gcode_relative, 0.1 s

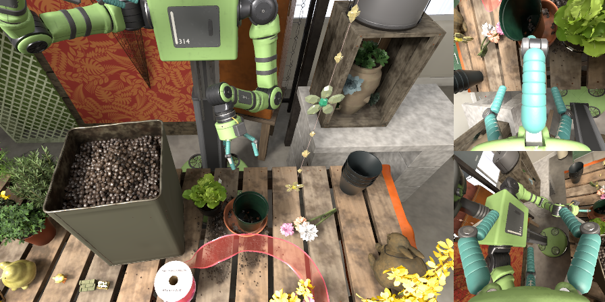R 329 -103 644, -35 80 -48, 93 37 -5, 102. L 440 137 162, 50 28 -82, 23 -96 -19, 102. Camera 970 96 867, -63 0 -78, 1 100 -2

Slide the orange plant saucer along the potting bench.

M2
